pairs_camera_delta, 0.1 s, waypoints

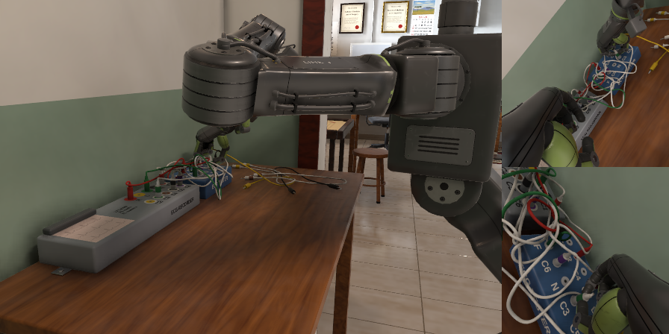R -119 -8 1196, -11 93 35, -97 -2 -24, 2, tips 19 33 109, 18 54 110, 7 45 64, -10 42 57, -22 41 52. L -42 -69 902, -1 97 23, 71 17 -68, 12, tips 17 -28 106, 18 -67 108, 6 -43 74, -10 -40 66, -21 -39 60. Base. Camera 333, 1 -97 -23

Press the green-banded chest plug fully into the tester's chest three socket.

R: position x=+2 y=+8 z=+0 rotation rx=+0.3 ry=+0.2 rz=-0.7 grip=+54 thumb thumb_x=-3 thumb_y=-34 thumb_z=+16 index index_x=-4 index_y=+47 index_z=+14 middle middle_x=+0 middle_y=-1 middle_z=+10 ring ring_x=+0 ring_y=-2 ring_z=+7 little little_x=+1 little_y=-2 little_z=+7 | L: position x=+0 y=-1 z=-1 rotation rx=+0.2 ry=+0.3 rz=-0.8 grip=+1 thumb thumb_x=+1 thumb_y=+1 thumb_z=+1 index index_x=+1 index_y=+0 index_z=+0 middle middle_x=+0 middle_y=+0 middle_z=+0 ring ring_x=+0 ring_y=+0 ring_z=+0 little little_x=+0 little_y=+0 little_z=+0 | base forward=+0 left=+0 turn_left=-0.1
